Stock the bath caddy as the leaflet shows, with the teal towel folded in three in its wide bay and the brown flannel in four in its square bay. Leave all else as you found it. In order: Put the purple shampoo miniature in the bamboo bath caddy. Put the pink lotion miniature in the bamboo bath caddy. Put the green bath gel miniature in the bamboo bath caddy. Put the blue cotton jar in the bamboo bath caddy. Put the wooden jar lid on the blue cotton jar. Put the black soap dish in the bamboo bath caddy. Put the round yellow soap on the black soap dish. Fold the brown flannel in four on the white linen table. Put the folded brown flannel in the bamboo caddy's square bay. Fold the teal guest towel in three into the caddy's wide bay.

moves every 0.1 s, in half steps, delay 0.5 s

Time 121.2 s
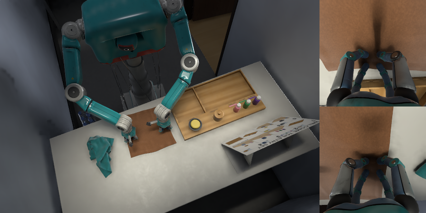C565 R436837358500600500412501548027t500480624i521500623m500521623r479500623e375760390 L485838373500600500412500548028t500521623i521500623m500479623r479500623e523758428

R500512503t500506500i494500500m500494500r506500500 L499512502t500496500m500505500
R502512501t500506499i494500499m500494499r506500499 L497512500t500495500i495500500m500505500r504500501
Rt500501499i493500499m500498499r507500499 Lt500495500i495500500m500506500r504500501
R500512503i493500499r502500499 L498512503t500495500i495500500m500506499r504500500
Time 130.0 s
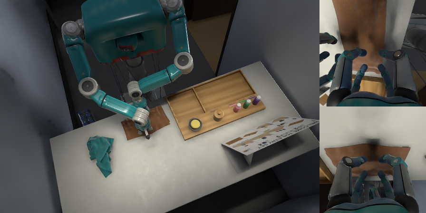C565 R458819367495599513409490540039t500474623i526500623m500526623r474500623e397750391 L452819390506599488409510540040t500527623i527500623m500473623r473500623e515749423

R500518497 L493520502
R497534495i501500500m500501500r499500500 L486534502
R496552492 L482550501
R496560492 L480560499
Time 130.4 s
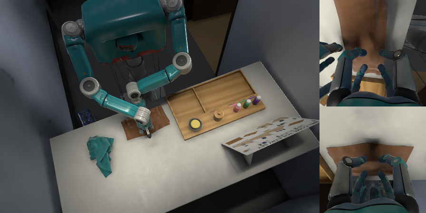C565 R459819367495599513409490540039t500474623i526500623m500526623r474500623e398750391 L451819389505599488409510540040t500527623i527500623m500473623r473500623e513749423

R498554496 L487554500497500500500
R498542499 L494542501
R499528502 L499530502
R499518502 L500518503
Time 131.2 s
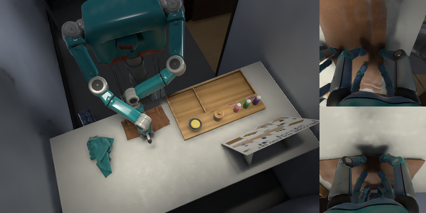C565 R459835365495599513409490540041t500473623i528500623m500527623r473500623e405757397 L447835389505599487409510540042t500528623i528500623m500472623r472500623e505757426

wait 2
R500502500
Lt500501501
hold
R500502500
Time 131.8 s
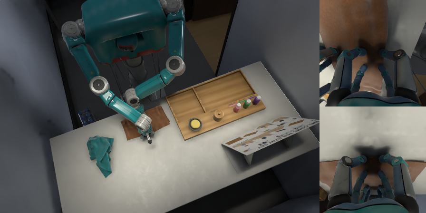C565 R459836365495599513409490540041t500472623i528500623m500527623r473500623e406758398 L447836389505599487409510540042t500527623i528500623m500472623r473500623e505758426

Lr499500501
L500504500
R500506500 L500506500
R499508502 Lr499500500
R500508503t500499500 L500508500
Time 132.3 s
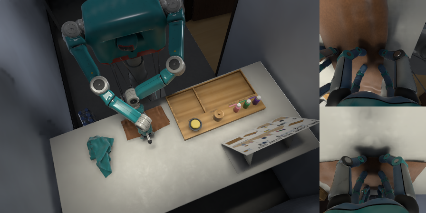C565 R459836365495599513409490540041t500472623i528500623m500527623r473500623e407758398 L447836389505599487409510540042t500527623i528500623m500472623r473500623e505758426

R499510502 L500508500
R499510502
L500508500t500502500
Rt500498500i501500500r499500500
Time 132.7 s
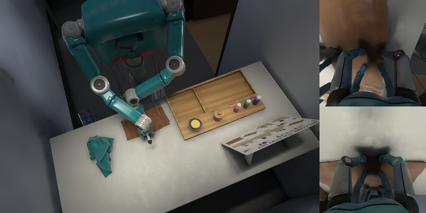C565 R459836365495599513409490540041t500473623i527500623m500527623r473500623e407758399 L447836389505599487409510540042t500527623i528500623m500472623r472500623e505758426

hold
Lr499500501
Rt500498501 Lt500502501
Rt500499501i499500500m500497499r502500500 Lt500500501i497500500m500503500r501500501
R499510504t500502501i496500501m500495500r504500500 L500508500t500496501i495500500m500506500r504500501
Rt500503501 Li495500500
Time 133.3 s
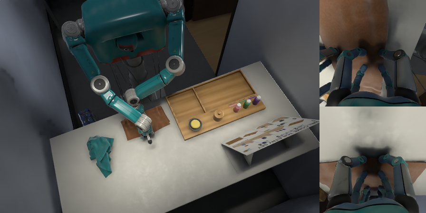C565 R459837365495599513409490540041t500473622i527500623m500527623r472500623e407758399 L447836389505599487409510540042t500527623i528500623m500472623r472500623e505758426

R496510505t500503500i496500500m500495500r505500500 Lt500495500i494500500m500506500r505500500
R495512506t500504501i495500500m500494500r505500500 L503510500t500494500i494500500m500506500r505500500
Rt500504501i495500500r505500500 Lt500495500i494500500m500506500r505500500
R496510505t500504501m500494500r505500500 Lt500495500i494500499m500507499r504500500
R495510506t500505500i496500500m500494500r505500500 Lt500495500i494500499m500507499r504500500
Rt500505500i495500500m500494499r506500499 Lt500495500i494500499m500507499r504500500
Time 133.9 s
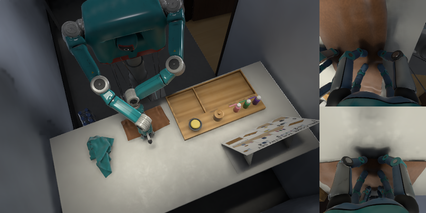C565 R459837365495599512409491540035t500476623i523500623m500524623r475500623e407758399 L446836389505599487409510540032t500523623i523500623m500477624r476500623e504758426

R496512505t500505500i495500500m500493499r506500499 Lt500495500i494500500m500506500
R496510505t500505500i495500500m500493499r506500500 Lt500495500i494500500m500506500r504500501
R495510503t500505500i495500500m500496499 Lt500494500i492500499m500508499
R495512503t500505500i494500500m500500499r506500500 Lt500499499i493500498m500509498r505500500
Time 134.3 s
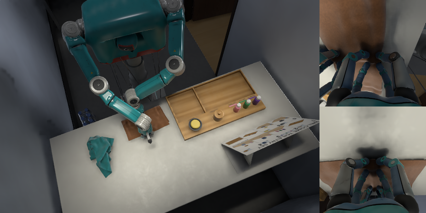C565 R459837366495599513409491540025t500481623i519500623m500520624r479500624e405759398 L447837389505599487409510540020t500517623i518500624m500484624r481500623e504759426

Rt500505500i494500499r507500499 Lt500496498i492500497m500508497r504500499
R496512505t500506500i493500499r502500499 Lt500488494i482500491m500517490r514500493
Rt500503498i495500498m500498499r505500498 Lt500482491i475500485m500525484r522500488
R495510503t500509495i487500493m500488495r513500494 Lt500480489i473500482m500528481r524500485
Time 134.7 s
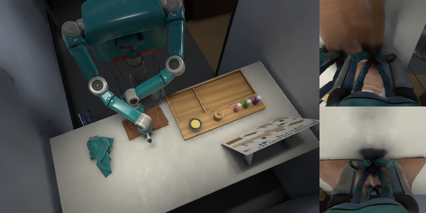C565 R458837367495599513409490540016t500487623i515500624m500516624r483500624e405759398 L447836389505599487409510540015t500514624i517500625m500486625r482500624e505758426

Rt500515491i478500487m500479490r522500488
R496510502t500519488i473500482m500475485r527500483 Lt500482489
Rm500477486
Rr525500484
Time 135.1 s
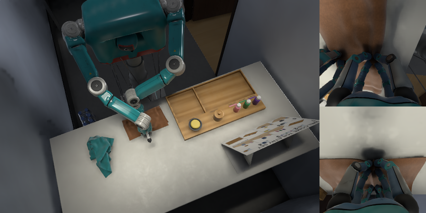C565 R458837367495599513409491540014t500489625i513500625m500517623r485500624e403759397 L447837389505599487409510540008t500512624i511500623m500490624r487500622e505758426

R497510500t500517489
hold
R497508500
R497500500 L500500503
R497488500 L499486504
R498464499 L498466503r520500487
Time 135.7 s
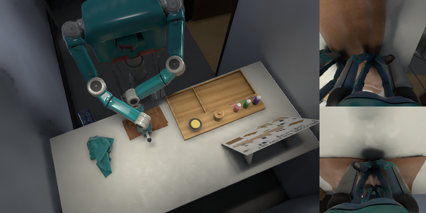C565 R458837368495599513409490540008t500491623i510500623m500513622r488500623e403759397 L447837389505599487409510540007t500511624i511500623m500490623r488500622e505758426

R501440498 L498444503
R504424498 L502426504
R507414498 L503418502
R508408496 L504410501
R509402495 L506406499
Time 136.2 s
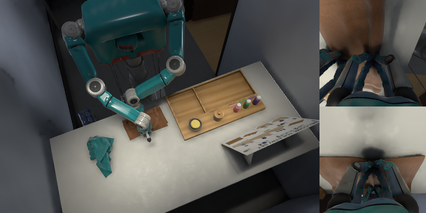C565 R457836368495599513409490540007t500491623i510500623m500512622r488500623e401758396 L447835389505599487409510540007t500511623i511500623m500490623r489500621e505758426

R511402496 L507406501503500500500
R510406497 L507410501
R507426498 L504428501
R505448497 L502452501
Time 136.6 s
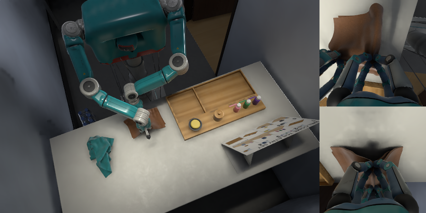C565 R458818367495599513409490540007t500491623i510500623m500512622r488500623e397748390 L448817388505599487409510540007t500510623i511500623m500491623r489500621e510746422

R502472497 L500476503
L498492503
R500498500
hold
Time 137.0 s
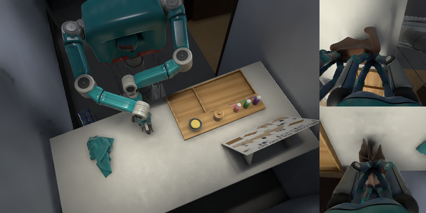C565 R460797366494599513409490540007t500491623i510500623m500512622r488500623e396737388 L450797388505599487409510540007t500510623i511500623m500491623r489500621e514735420

hold
L499504504
hold
hold
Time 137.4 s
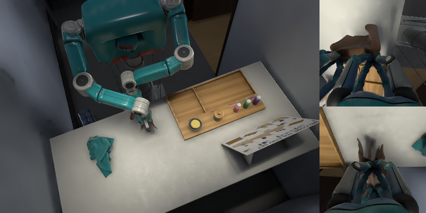C565 R461792366494599513409489540007t500491623i510500623m500512622r488500623e397735387 L450792387505599487409510540007t500510623i511500623m500491623r489500621e514733420

hold
hold
hold
hold
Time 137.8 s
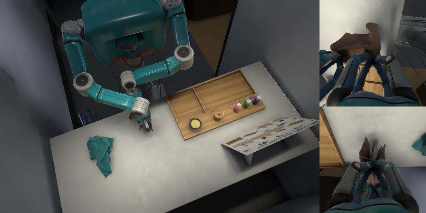C565 R461792366494599513409489540007t500491623i510500623m500512622r488500623e397735387 L450792387506599487409510540007t500510623i511500623m500491623r489500621e514733420

hold
hold
hold
hold
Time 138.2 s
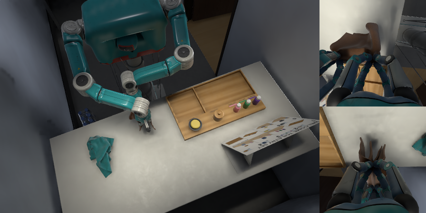C565 R461792366494599513409489540007t500491623i510500623m500512622r488500623e397735387 L450792387506599487409510540007t500510623i511500623m500491623r489500621e514733420

hold
hold
hold
hold
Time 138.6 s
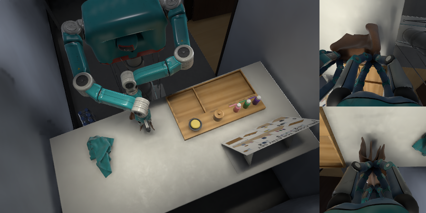C565 R461792366494599513409489540007t500491623i510500623m500512622r488500623e397735387 L450792387506599487409510540007t500510623i511500623m500491623r489500621e514733420

hold
hold
hold
hold
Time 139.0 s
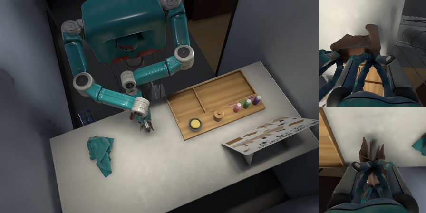C565 R461792366494599513409489540007t500491623i510500623m500512622r488500623e397735387 L450792387506599487409510540007t500510623i511500623m500491623r489500621e514733420

hold
hold
hold
hold
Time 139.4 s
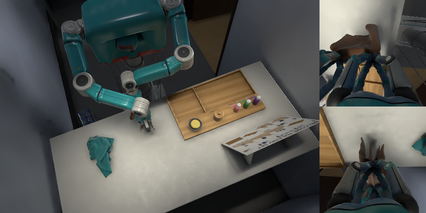C565 R461792366494599513409489540007t500491623i510500623m500512622r488500623e397735387 L450792387506599487409510540007t500510623i511500623m500491623r489500621e514733420

hold
hold
hold
hold
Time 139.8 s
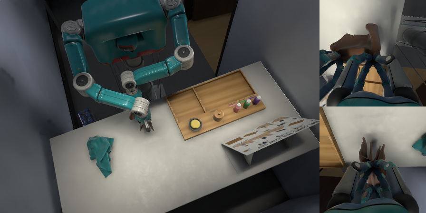C565 R461792366494599513409489540007t500491623i510500623m500512622r488500623e397735387 L450792387506599487409510540007t500510623i511500623m500491623r489500621e514733420

hold
hold
hold
hold
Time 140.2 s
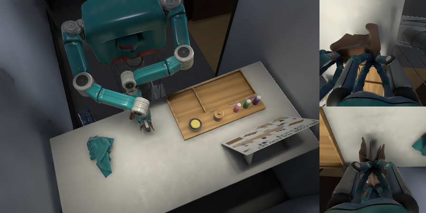C565 R461792366494599513409489540007t500491623i510500623m500512622r488500623e397735387 L450792387506599487409510540007t500510623i511500623m500491623r489500621e514733420

hold
B500500501
B501500510
B503500526
R503500500 B505501543
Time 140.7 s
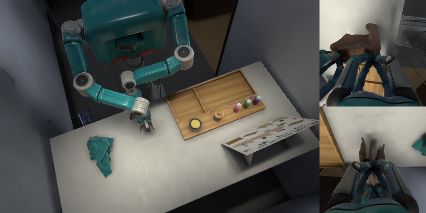C565 R461792366494599513409489540007t500491623i510500623m500512622r488500623e397735387 L450792387506599487409510540007t500510623i511500623m500491623r489500621e514733420

B506502554
R504502498 L502504501 B506504560
B507506563
B507509559
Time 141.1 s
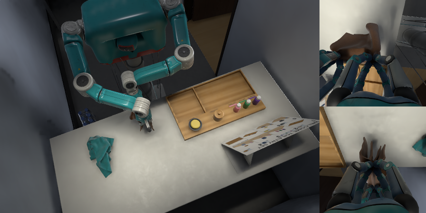C565 R464792366494599513408490537007t500491623i510500623m500512622r488500623e400735385 L453792387506599488408510537007t500510623i511500623m500490623r489500621e516733422

Rm500480487 B507511547
B506514536
L496504502 B504516523
B502517512
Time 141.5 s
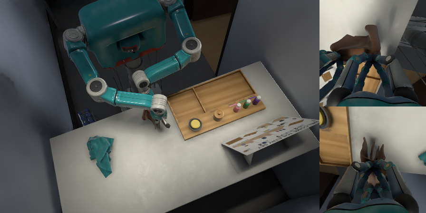C565 R483792370492599512403489521007t500491623i510500623m500511621r488500623e414735379 L469792388508599489403510521007t500510623i510500623m500490623r489500621e524733431

R494498501 L491502505 B506517514
R499498502 L493502505 B516518529
B526519534
R512506494 L510508497i476500484 B531517534
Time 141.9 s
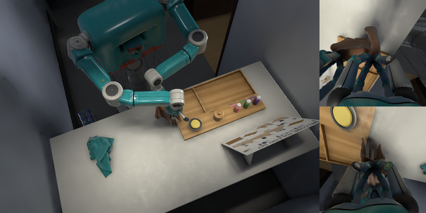C565 R501793374490599510401489506007t500491623i510500623m500511621r488500623e433735373 L483792391509599490401510506007t500511623i510500623m500490623r489500621e532733444

B532517532
B528519518
B518521500
L495502503
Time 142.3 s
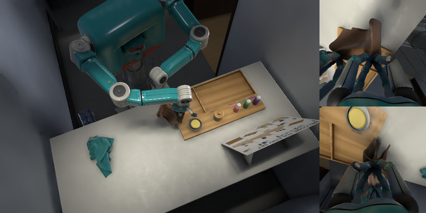C565 R511792379490599509401490498007t500491623i510500623m500511621r488500623e442735371 L493791393511599491401511497007t500511623i510500623m500490623r489500621e536733449

R490496500 L488500503
hold
R504502501
hold
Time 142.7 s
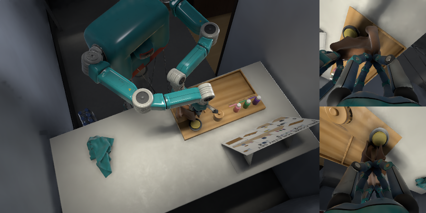C565 R533793380488599508402489484007t500491623i510500623m500511621r488500623e466735364 L512792392511599493402510483007t500511623i510500623m500490623r490500621e547733455

hold
R497498500
hold
hold
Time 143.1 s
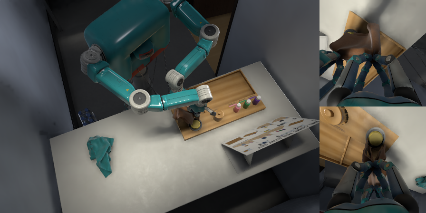C565 R530792377488599508401489487007t500491623i510500623m500511621r488500623e464735362 L510792390511599492401510487007t500511623i510500623m500490623r490500621e547733451

hold
R499500502 L497502500500500500500 B500500500
R498500503
L496500505
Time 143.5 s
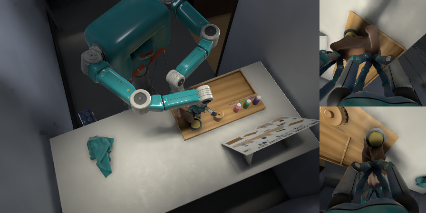C565 R530792377488599508401490487007t500491623i510500623m500511621r488500623e464735362 L510792390511599492401510487007t500511623i510500623m500490623r490500621e547733451

hold
hold
hold
hold
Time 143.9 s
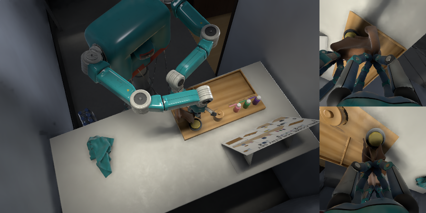C565 R529792378488599508401489487007t500491623i510500623m500511621r488500623e463735362 L509792390511599492401510487007t500511623i510500623m500490623r490500621e547733451

R499500502
R497502500 L496502502
R480504502499506502500 L483506509499506502500
R456508504498516506500 L464510517496516505500
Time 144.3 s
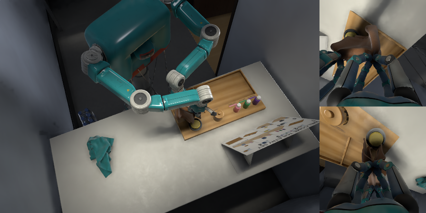C565 R530792377488599508401490487007t500491623i510500623m500511621r488500623e464735362 L510792390511599492401510487007t500511623i510500623m500490623r490500621e547733451

R435510505497522508500 L443512524495524509500
R421512503495526509500 L431516529497528510500
R414514506494530511500 L428518530494530511500
R412514504493532509500 L427518531494530511500
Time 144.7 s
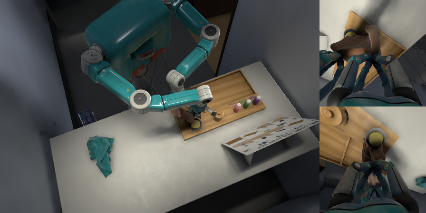C565 R529792377488599508401490488007t500491623i510500623m500511621r488500623e464735362 L509792390511599492401510487007t500511623i510500623m500490623r490500621e547733451

R414514506493530509500 L430516531494530511500
R415514507493530509500 L432516528494532511500
R415514507493530509500 L433516526493530509500
R421514506491528508500 L437516524493528509500
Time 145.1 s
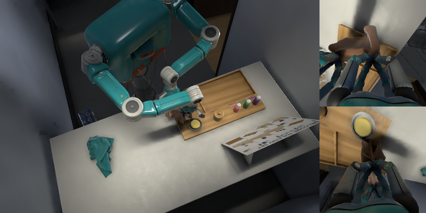C565 R514795378484598508402483505007t500491623i510500623m500511622r488500623e455737353 L497794394503599487400504505007t500510623i510500623m500490623r490500621e547735451

R445514505492520507500 L457516519497520508500m500525483
R475516503496512505500 L482518513499512504500
R502532504 L504534514
R524548509 L523550516500502500500
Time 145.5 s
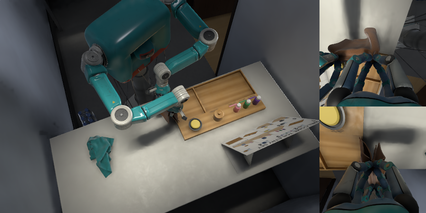C565 R495797380479598507407478528007t500491623i510500623m500512622r488500623e443739345 L482797400492598481404498528006t500510623i510500623m500491623r490500621e546739451

R544546515500500497500 L542548521501502498500
R561536520499500494500 L559536529502500497500
R568530523499500494500 L566530529504500495500
R570528525502500494500 L568530531504500495500
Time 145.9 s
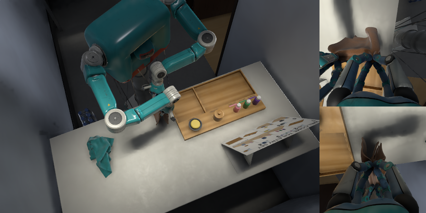C565 R486802382476597506412475541007t500491623i510500623m500512622r489500623e437742342 L476802403486597479408495539006t500510623i511500623m500491623r490500621e545744451

R568530523501500493500 L566532529504500495500
R565534521501500493500 L563536530503500492500
R562540521502500491500 L563540530503500492500
R561544520500500490500 L562544529503500492500
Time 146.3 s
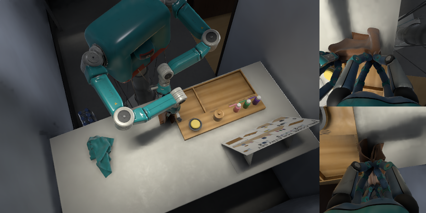C565 R496810385478597507412477541007t500491623i510500623m500512622r489500623e443746347 L486809407488597480408497539006t500510623i511500623m500491623r490500621e550746456

R561544520500500490500 L560546527505500491500
R562544521502500491500 L560544527505500491500
R563542520503500490500 L562542529505500491500
R562538521502500488500 L563540530506500489500
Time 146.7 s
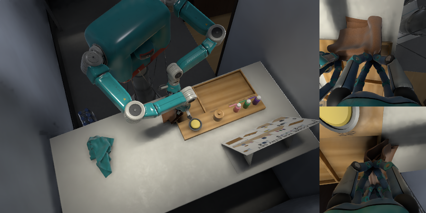C565 R511817391482598509411480540007t500491623i510500623m500512622r489500623e454750356 L500816412492598481408500539006t500510623i511500623m500491623r490500621e558747465

R555530518502500488500 L556532526505500491500
R544524512500500490500 L544526522503500492500
R526516506 L526518513
L509510507502500497500
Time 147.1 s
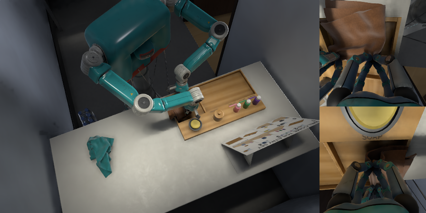C565 R526827397489599512409485540007t500491623i509500623m500512622r489500623e465756371 L515827418499599484408506539006t500510623i510500623m500491623r490500621e564749474

hold
hold
hold
R504502498 L505504507
